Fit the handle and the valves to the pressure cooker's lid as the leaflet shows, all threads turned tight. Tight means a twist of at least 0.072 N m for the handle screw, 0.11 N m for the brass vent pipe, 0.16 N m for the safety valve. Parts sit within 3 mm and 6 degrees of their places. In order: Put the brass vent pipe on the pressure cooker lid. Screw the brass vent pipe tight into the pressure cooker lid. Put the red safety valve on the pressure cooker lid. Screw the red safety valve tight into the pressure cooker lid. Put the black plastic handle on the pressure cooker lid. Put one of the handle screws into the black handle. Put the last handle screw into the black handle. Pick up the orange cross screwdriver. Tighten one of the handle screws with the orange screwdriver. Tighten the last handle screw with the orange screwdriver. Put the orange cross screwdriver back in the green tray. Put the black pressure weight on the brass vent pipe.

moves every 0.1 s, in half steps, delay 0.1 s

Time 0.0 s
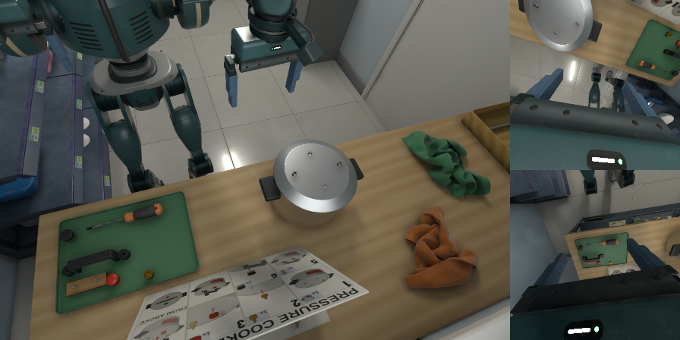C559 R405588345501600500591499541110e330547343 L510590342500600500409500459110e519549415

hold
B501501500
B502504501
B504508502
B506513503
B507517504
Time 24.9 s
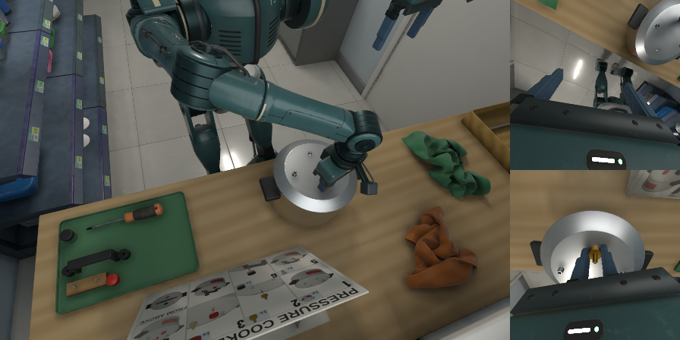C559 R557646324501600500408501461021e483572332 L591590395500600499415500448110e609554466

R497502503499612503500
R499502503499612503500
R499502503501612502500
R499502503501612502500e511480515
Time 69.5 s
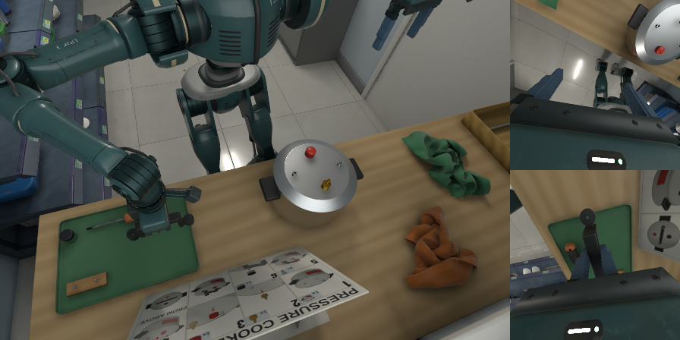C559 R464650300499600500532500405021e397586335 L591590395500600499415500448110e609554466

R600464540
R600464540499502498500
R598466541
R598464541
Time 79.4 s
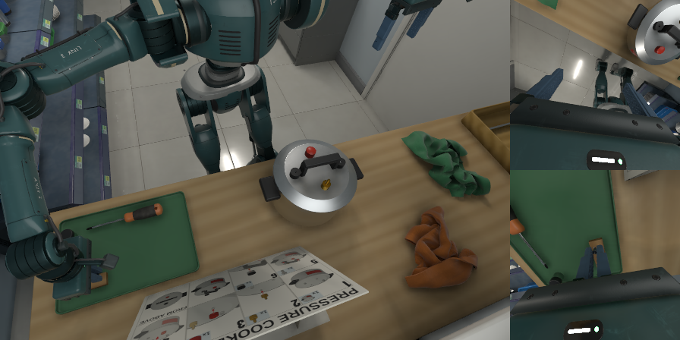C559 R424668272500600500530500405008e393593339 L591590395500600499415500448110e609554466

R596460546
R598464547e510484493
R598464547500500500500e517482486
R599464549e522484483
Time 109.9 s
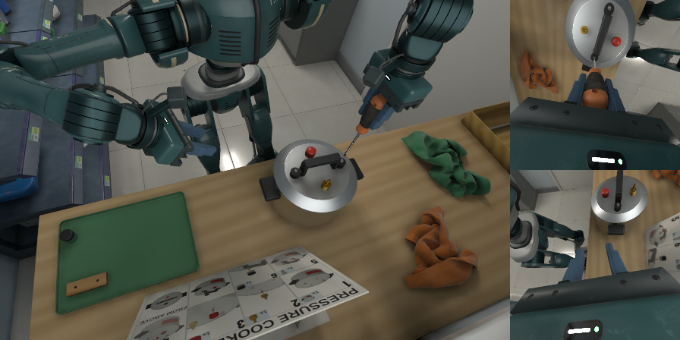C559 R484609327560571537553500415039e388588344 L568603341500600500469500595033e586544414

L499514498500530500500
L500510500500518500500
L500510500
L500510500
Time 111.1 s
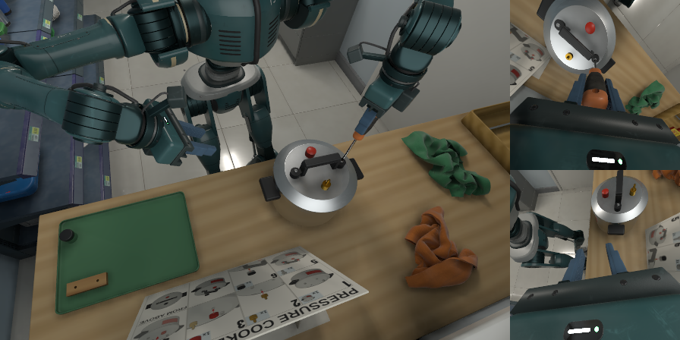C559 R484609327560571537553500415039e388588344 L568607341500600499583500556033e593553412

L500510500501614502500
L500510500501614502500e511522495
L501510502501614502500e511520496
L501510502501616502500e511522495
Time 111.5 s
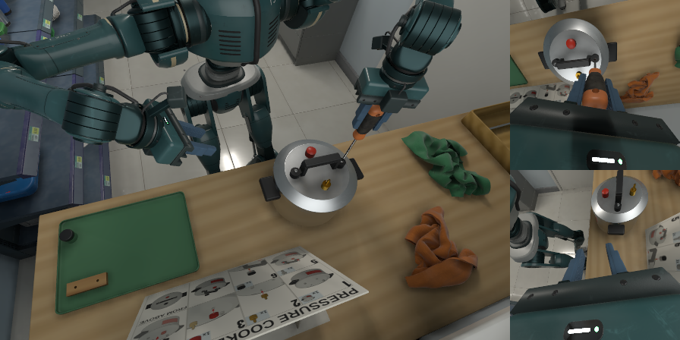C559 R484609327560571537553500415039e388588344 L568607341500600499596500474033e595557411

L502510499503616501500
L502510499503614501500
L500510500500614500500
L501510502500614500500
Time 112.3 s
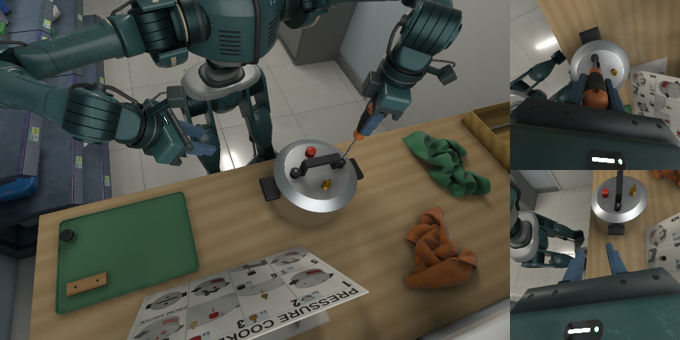C559 R484609327560571537553500415039e388588344 L568607341500600500458500409033e598565409

L500510500500614500500
L501510497500614500500
L501510497501606502500
L502510499501566502500
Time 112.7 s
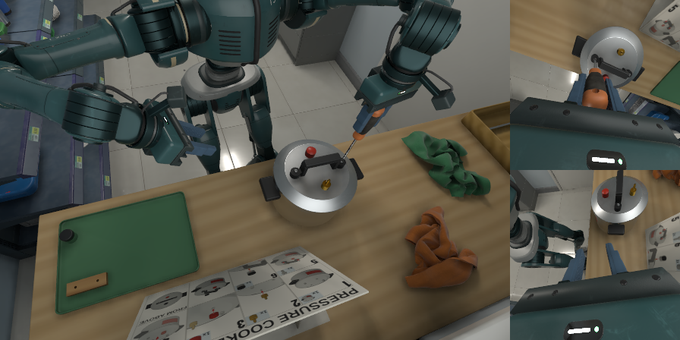C559 R484609327560571537553500415039e388588344 L569607341500600500404500472033e599569408

L500510500500524500500
hold
hold
L501498497
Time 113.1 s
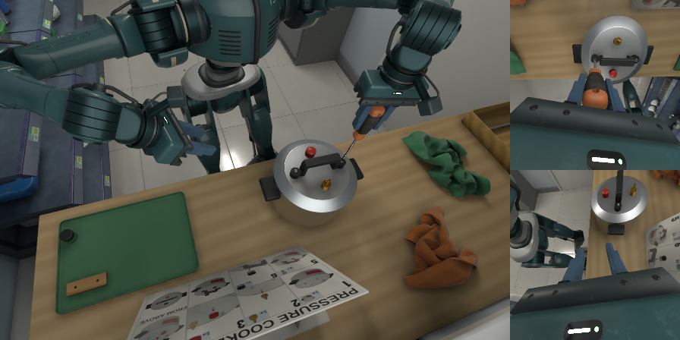C559 R484609327560571537553500415039e388588344 L568607341500600499400500492033e599569408

L501488497503492501500
L500486500500452500500e495482504
L499492503499410498500e495478506
L501498502500390500500e497484505
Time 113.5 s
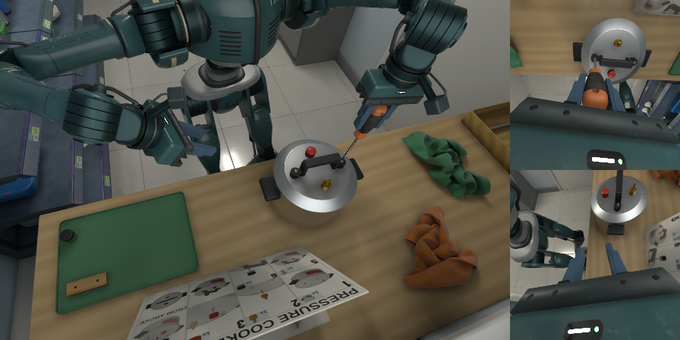C559 R484609327560571537553500415039e388588344 L569605341500600500406500467033e598566408

L500500500500388500500
L500500500500388500500
L500500500500386500500
L500500500500386500500e494478506
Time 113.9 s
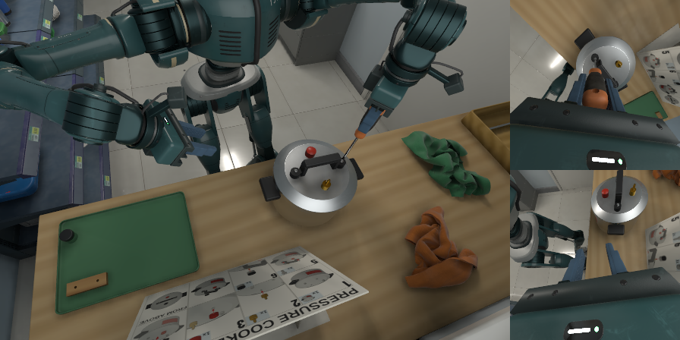C559 R484609327560571537553500415039e388588344 L569605341500600500463500407033e598564409

L500500500502388499500
L500498500502388499500
L500500500499386498500
L500500500499386498500
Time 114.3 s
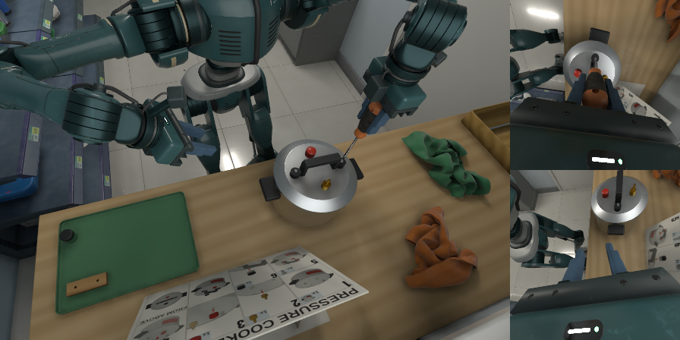C559 R484609327560571537553500415039e388588344 L569605341500600500547500412033e596560410

L498498501500388500500
L498498501500388500500e490478507
L500500500500386500500
L500500500500386500500
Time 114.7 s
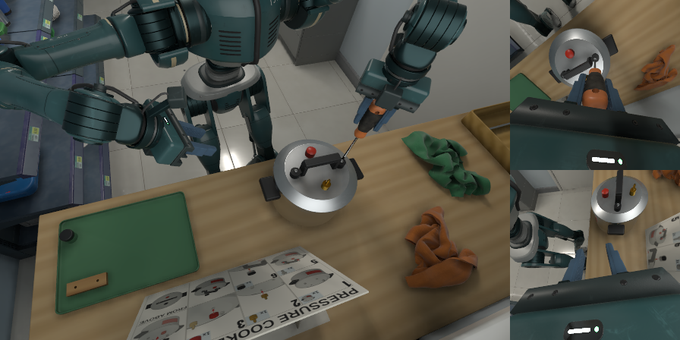C559 R484609327560571537553500415039e388588344 L568605341500600500598500479033e594555411

L500500500502386499500
L500500500502386499500e485474505
L500498500499388498500
L500500500499388498500
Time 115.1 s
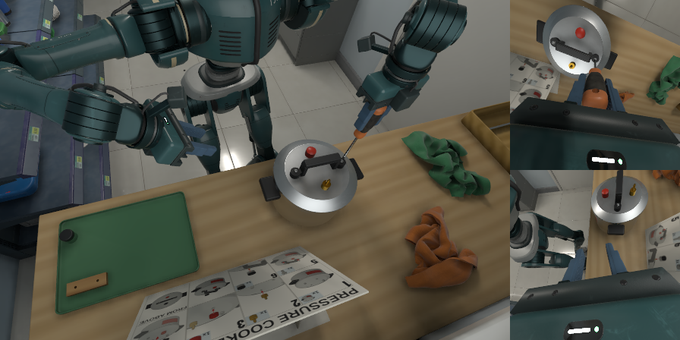C559 R484609327560571537553500415039e388588344 L569605341500600500579500561033e591550413

L500500500502388499500
L500498500502386499500
L500500500500394500500
L500500500500436500500
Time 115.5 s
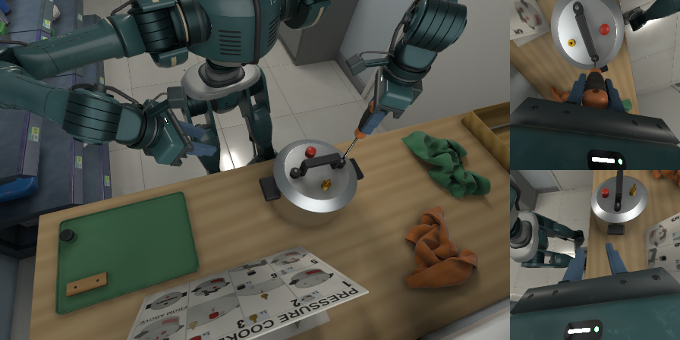C559 R484609327560571537553500415039e388588344 L568605341500600500505500600033e588546413

L500500500500478500500
hold
hold
L500502500
L500506500
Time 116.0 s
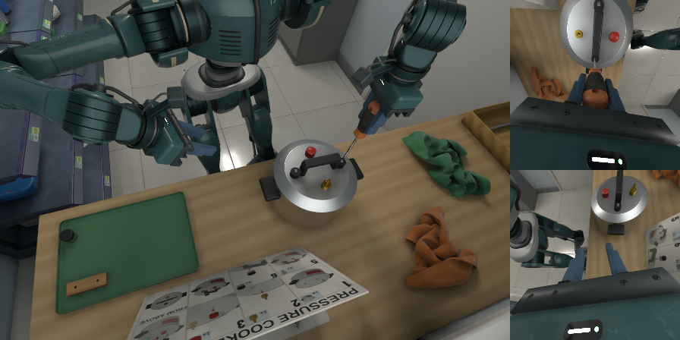C559 R484609327560571537553500415039e388588344 L568605341500600500487500599033e587546413

L500510500
L500510500500508500500e497500499
L500506500500548500500e504506499
L500504500500590500500
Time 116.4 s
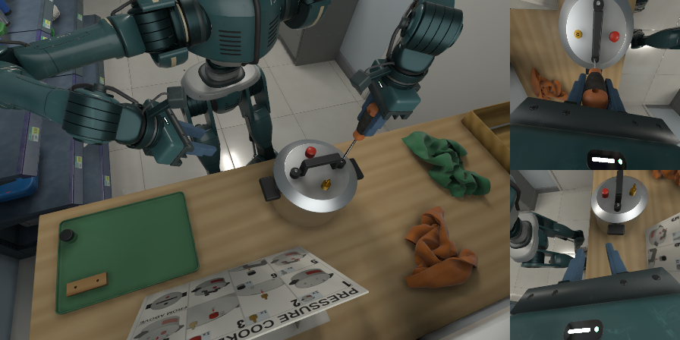C559 R484609327560571537553500415039e388588344 L568607341500600500494500600033e588546413

L501504502500608500500
L501504502501614502500
L501504502501614502500
L501504502501614502500
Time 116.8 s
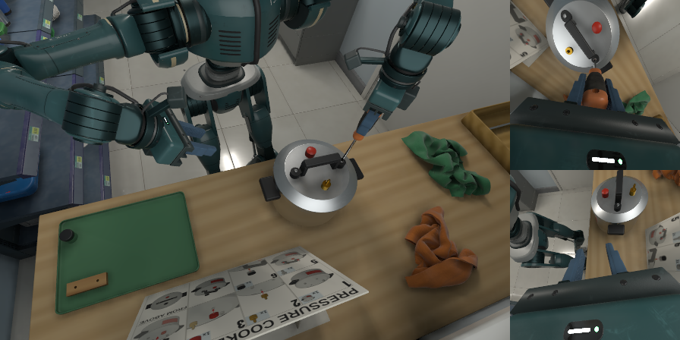C559 R484609327560571537553500415039e388588344 L568607341500600500569500572033e592552412

L500504500501614502500e511520496
L500504500500614500500
L500504500500614500500
L503504501501614502500
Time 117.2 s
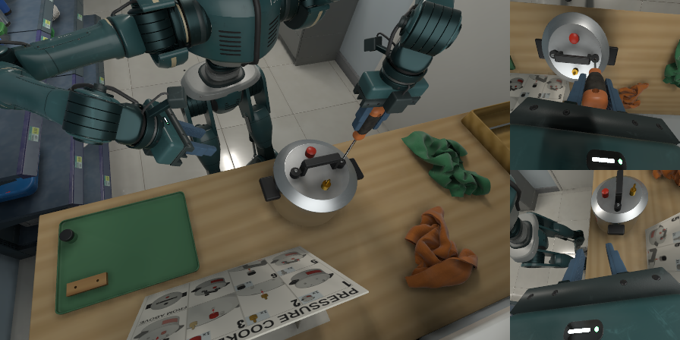C559 R484609327560571537553500415039e388588344 L568607341501600500600499495033e595556411

L503504501501614502500
L502504499501614502500e509518495
L500504500500614500500
L500504500500614500500
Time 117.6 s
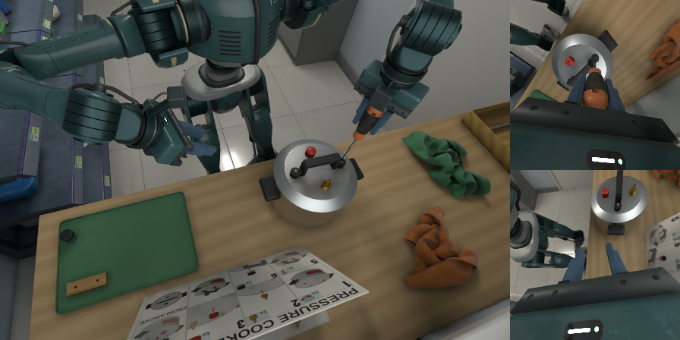C559 R484609327560571537553500415039e388588344 L569607341500600500561500421033e597560410

L502504499501614502500
L502504499501614502500e505516496
L500504500500614500500
L500504500500616500500
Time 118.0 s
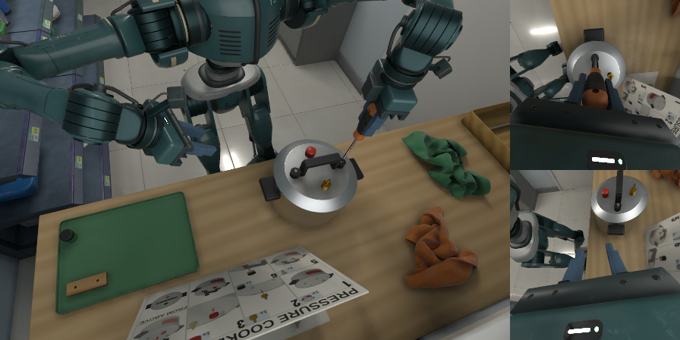C559 R484609327560571537553500415039e388588344 L569607341500600500479500402033e598564409

L502504499501616502500
L502504499501614502500
L500504500500614500500e503512497
L500504500500606500500
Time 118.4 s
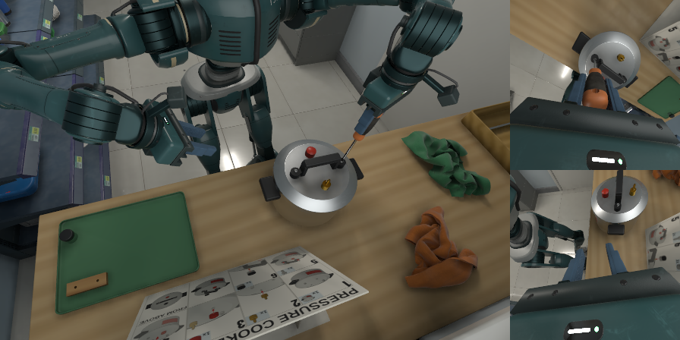C559 R484609327560571537553500415039e388588344 L569607341500600500412500453033e599568408

L500504500500566500500
hold
hold
hold
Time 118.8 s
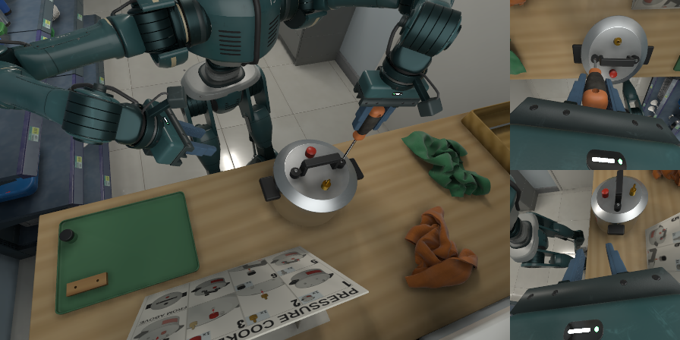C559 R484609327560571537553500415039e388588344 L568607341500600500400500491033e599569408

L502496499
L502488499500492500500
L500486500500452500500
L498492501500410500500
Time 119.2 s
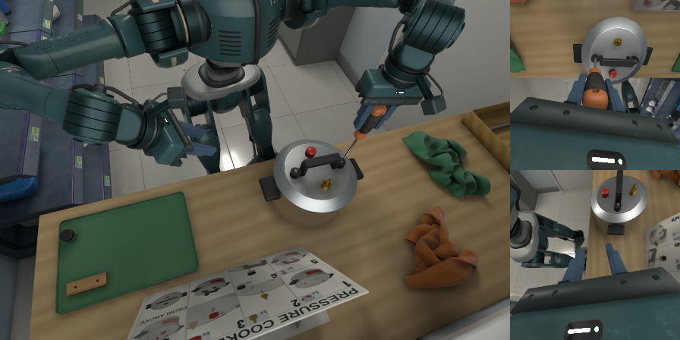C559 R484609327560571537553500415039e388588344 L569605341500600500403500476033e599567408

L500498500502392499500e495482506
L500500500502388499500
L500500500500386500500
L500500500500386500500
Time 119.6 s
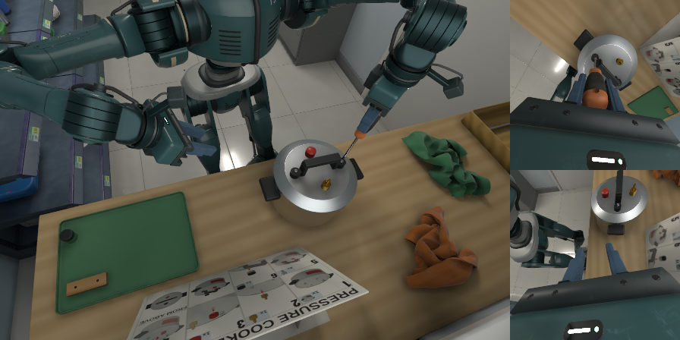C559 R484609327560571537553500415039e388588344 L569605341500600500454500411033e598564409

L501500502500388500500
L500500500500388500500e494478508
L500498500499386498500
L498498501501386497500
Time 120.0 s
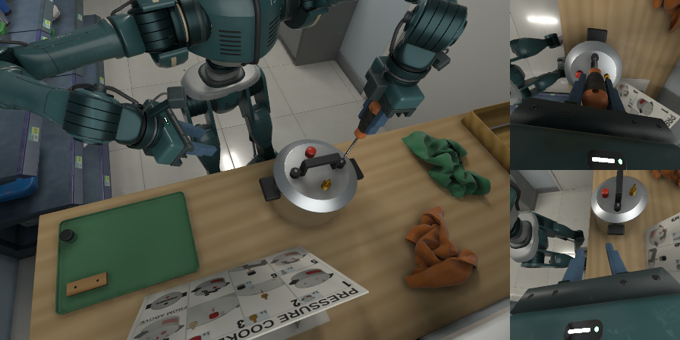C559 R484609327560571537553500415039e388588344 L569605341500600500538500407033e597560410

L498500501502388499500
L500500500500388500500
L500500500500386500500e490478507
L500500500500386500500
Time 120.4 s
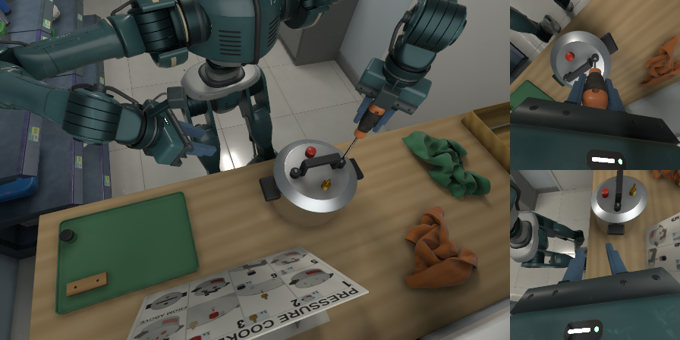C559 R484609327560571537553500415039e388588344 L569605341500600500595500469033e595556411

L500498500499388498500
L500498500501388497500
L500500500502386499500
L500500500500386500500e485476507
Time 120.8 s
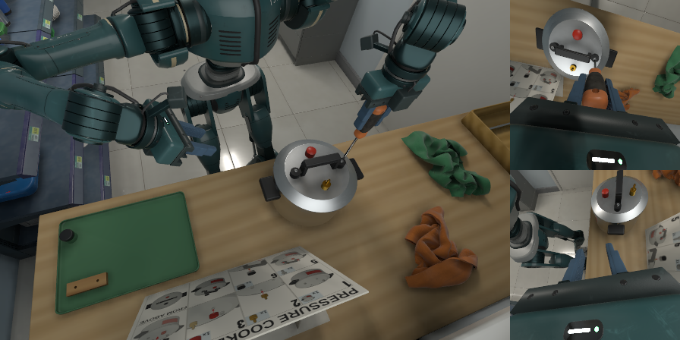C559 R484609327560571537553500415039e388588344 L568605341500600500585500552033e592552412

L500500500499388498500
L500498500499388498500
L500498500500386500500
L500500500500394500500
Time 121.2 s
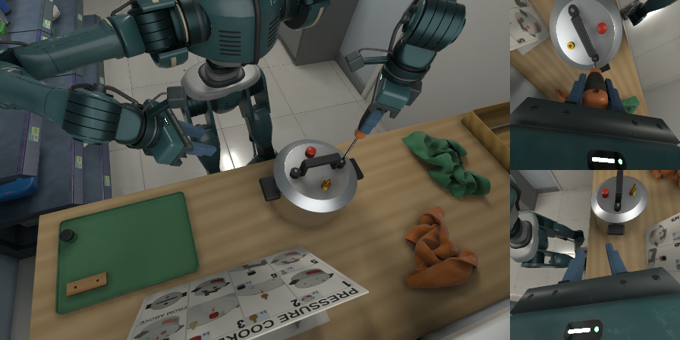C559 R484609327560571537553500415039e388588344 L568605341500600500515500599033e589547413

L500500500500436500500
L500498500500478500500e492490500
hold
L500500500
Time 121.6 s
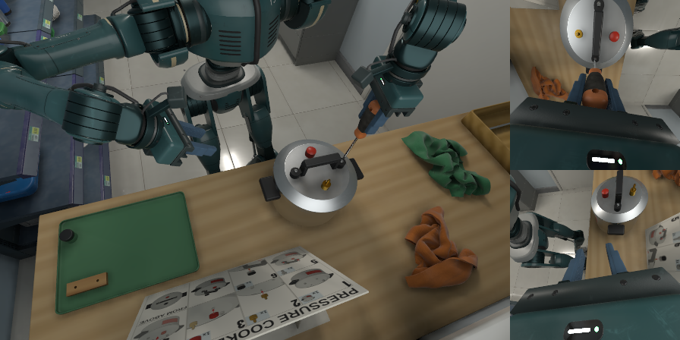C559 R484609327560571537553500415039e388588344 L568605341500600500486500599033e587545414

L500502500
L500506500
L501510502
L501512502
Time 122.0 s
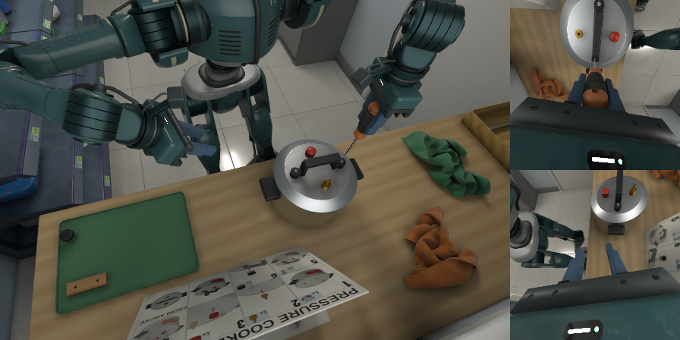C559 R484609327560571537553500415039e388588344 L568606341500600500487500599033e587545414

L500510500500508500500
L500506500500548500500
L500506500500590500500
L500506500501610502500
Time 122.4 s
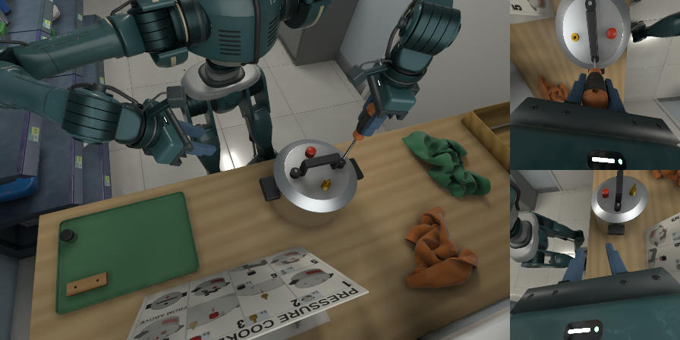C559 R484609327560571537553500415039e388588344 L568607341500600499522500598033e589548413

L500506500501614502500
L501506502501614502500e515522495
L501506502501614502500
L501506502500616500500
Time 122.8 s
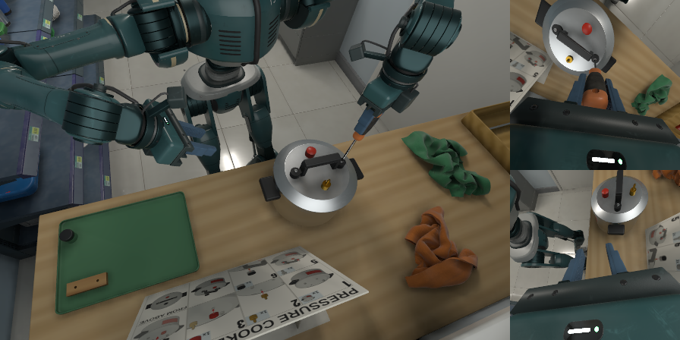C559 R484609327560571537553500415039e388588344 L568607341500600499588500547033e593552412

L500506500500616500500
L500506500503614501500
L501506502503614501500e509520495
L501506502501616502500
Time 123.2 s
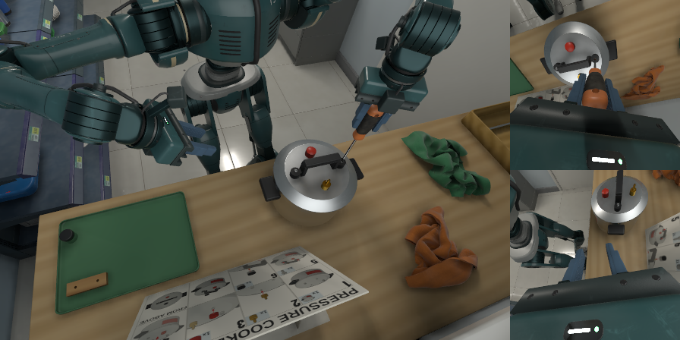C559 R484609327560571537553500415039e388588344 L568607341500600500593500464033e595557411

L501506502501616502500
L500506500503614501500
L500506500503614501500e506518494
L501506502501616502500
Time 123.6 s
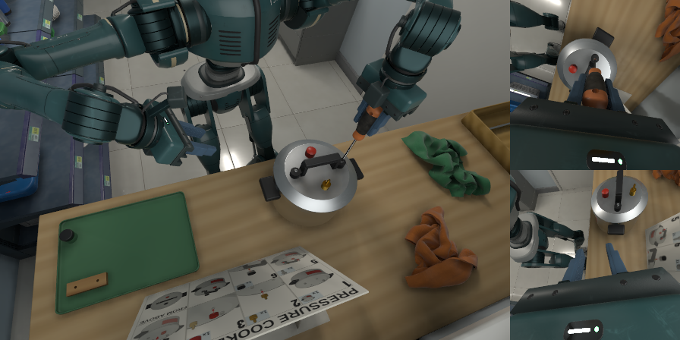C559 R484609327560571537553500415039e388588344 L568607341500600500532500405033e597561410

L501506502501616502500
L502506499501614502500
L500506500503614501500e503516495
L500506500500614500500
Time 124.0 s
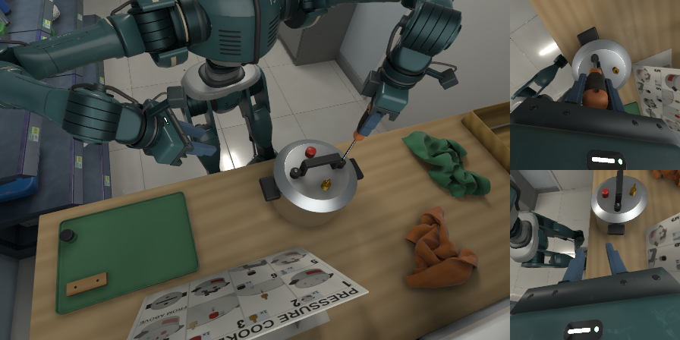C559 R484609327560571537553500415039e388588344 L569607341500600500449500414033e598565409

L500506500500616500500
L500506500501616502500
L500506500503606501500e501510496
L500506500502566499500
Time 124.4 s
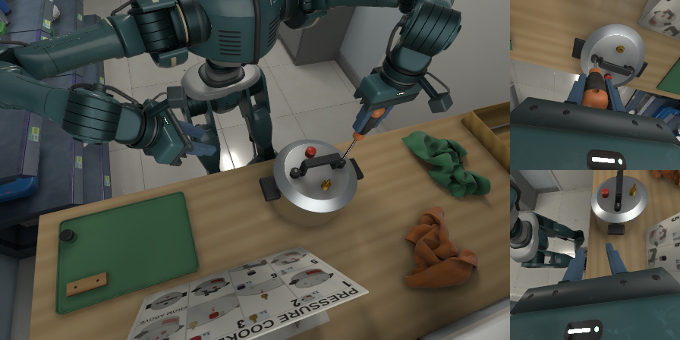C559 R484609327560571537553500415039e388588344 L569607341500600500402500481033e599568408

L500506500500524500500
hold
hold
L500498500
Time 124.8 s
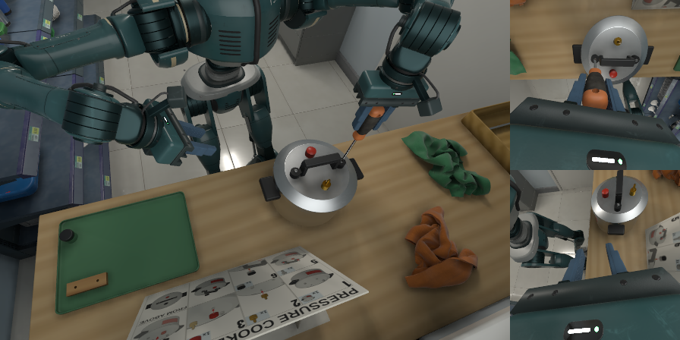C559 R484609327560571537553500415039e388588344 L569607341500600499400500491033e599568408

L500490500502492499500
L500488500502452499500
L500494500500410500500
L500498500500392500500
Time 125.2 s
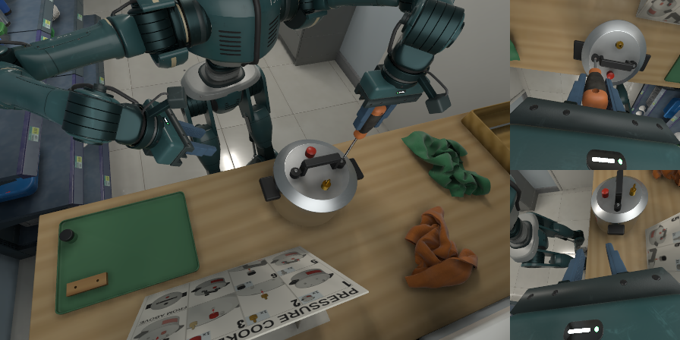C559 R484609327560571537553500415039e388588344 L568606341500600500410500457033e598567408

L501498502500388500500
L500500500500386500500e496482508
L500500500500386500500
L500498500500388500500
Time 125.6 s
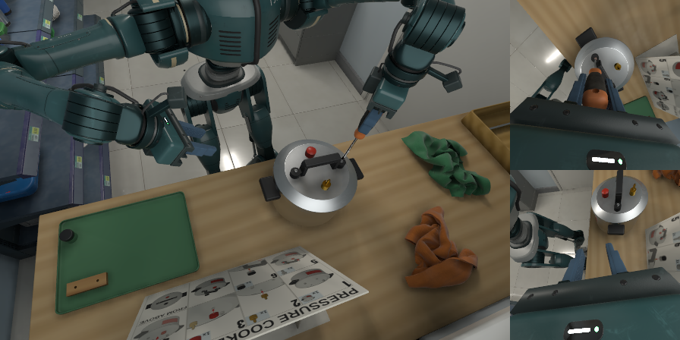C559 R484609327560571537553500415039e388588344 L569606341500600500474500403033e597563409

L500498500499388498500
L500500500502386499500
L500500500502386499500e491478505
L500500500499388498500
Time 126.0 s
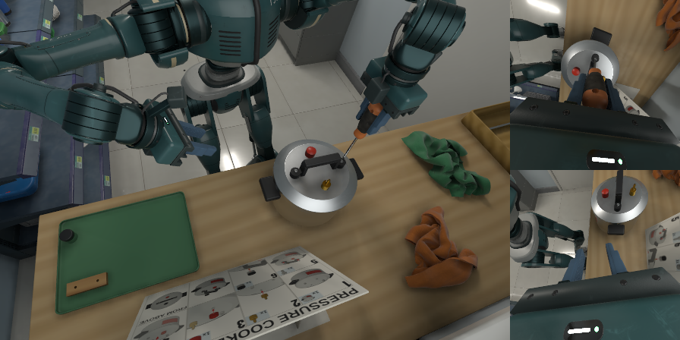C559 R484609327560571537553500415039e388588344 L569605341500600500557501418033e596560410

L498500501499388498500
L498500501500386500500
L500498500500386500500
L500498500500388500500e487476506
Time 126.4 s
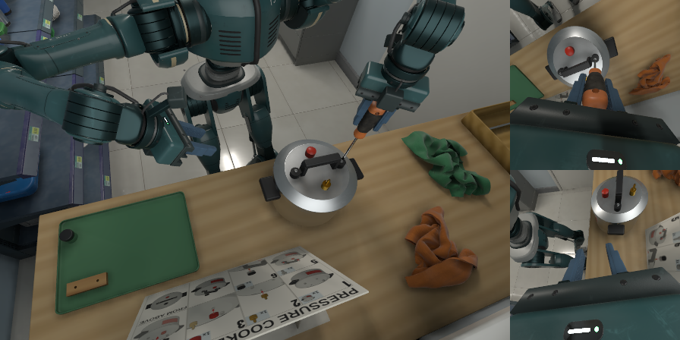C559 R484609327560571537553500415039e388588344 L568605341500600500600500490033e595556411

L500500500502388499500
L500500500499386498500
L502500499499386498500
L500498500500388500500e480474504
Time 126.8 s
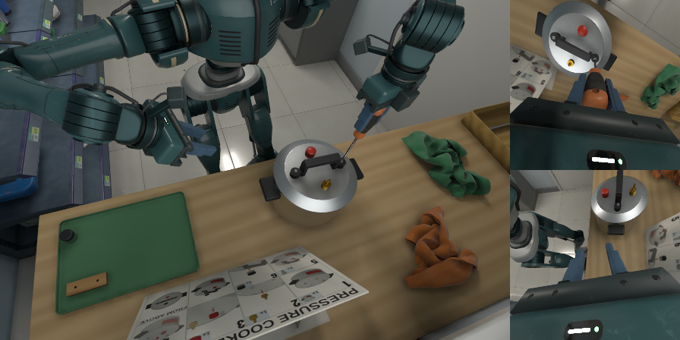C559 R484609327560571537553500415039e388588344 L568606341500600500572500569033e592551413

L500498500502388499500
L500498500502386499500
L500500500500394500500
L500500500500436500500
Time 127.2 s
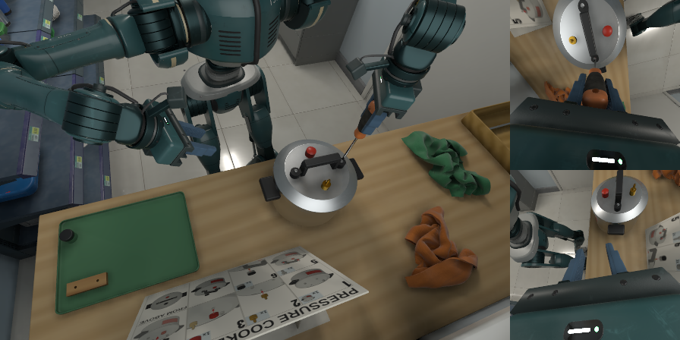C559 R484609327560571537553500415039e388588344 L568606341500600500496500600033e587546413

L500500500500478500500
hold
hold
L500502500
L499506498
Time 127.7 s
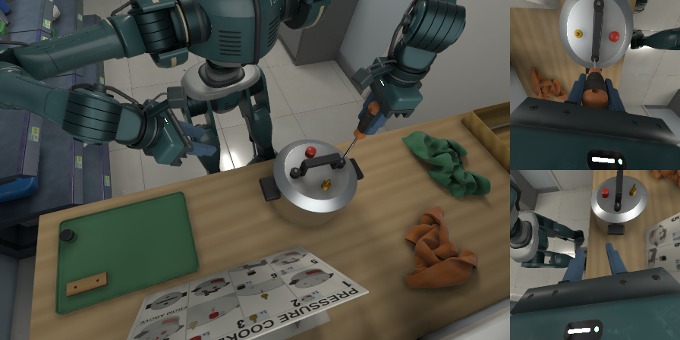C559 R484609327560571537553500415039e388588344 L569606341500600500486500599033e587545413

L499510498
L500510500500508500500
L498506501500548500500
L498504501500590500500
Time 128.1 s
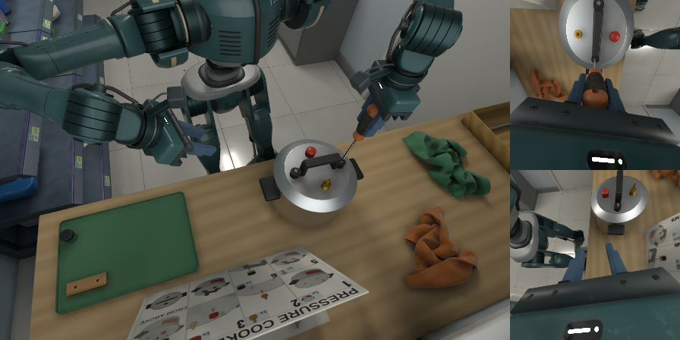C559 R484609327560571537553500415039e388588344 L568607341500600500494500600033e588547413

L500504500501610502500e518520499
L501504502501614502500
L501504502501614502500
L501504502501614502500
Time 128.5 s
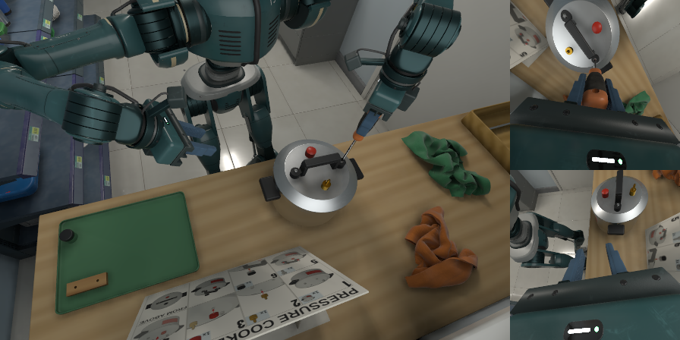C559 R484609327560571537553500415039e388588344 L568607341501600500569500573033e592551412

L501504502501614502500
L501504502501616502500e513520496
L500504500501616502500
L500504500501614502500
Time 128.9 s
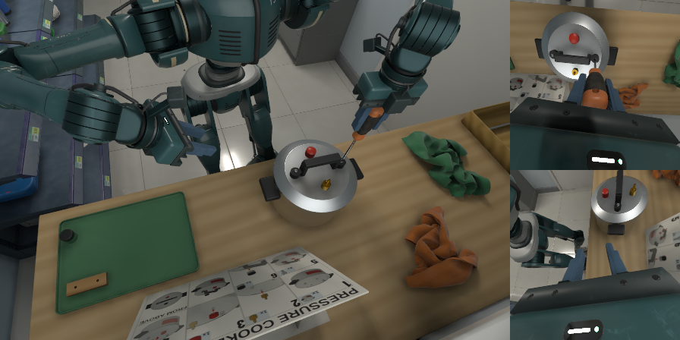C559 R484609327560571537553500415039e388588344 L568607341500600500600500495033e595556411

L500504500501614502500
L503504501501614502500
L503504501501614502500e508518498
L500504500501616502500
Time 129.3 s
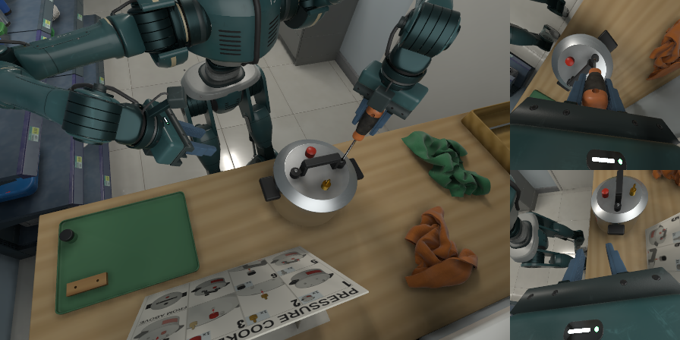C559 R484609327560571537553500415039e388588344 L568607341500600500561500421033e597560410

L500504500500616500500
L500504500500614500500
L502504499501614502500e505514496
L502504499501614502500
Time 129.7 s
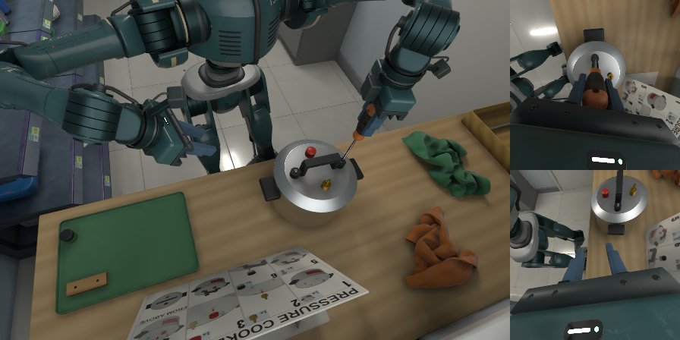C559 R484609327560571537553500415039e388588344 L568607341501600500479500402033e598564409

L500504500501614502500
L500504500501616502500
L500504500501614502500
L500504500501606502500e503512497
